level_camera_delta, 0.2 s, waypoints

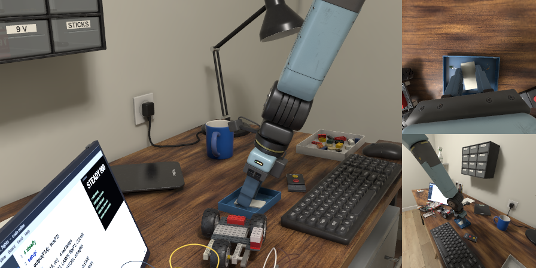R 91 411 871, -33 93 15, 40 0 92, 31. Camera 1180, -1 29 96, 100 3 0

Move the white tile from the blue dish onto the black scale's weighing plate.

R500497500500500501496
